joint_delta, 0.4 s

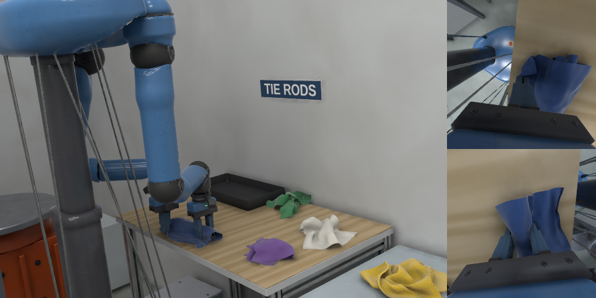R joints -39 -9 97 0 -88 -50, 309 -29 875, 0 0 -100, -100 1 0, 35. L joints -34 -24 110 2 -90 -58, 231 106 883, -7 0 -100, 100 -2 -7, 2. Torso joints 845. Base. Camera -632 -1452 1544, 58 78 -22, 79 -61 -9

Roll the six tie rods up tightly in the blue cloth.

R501500497500503499495 L500500500500501499516
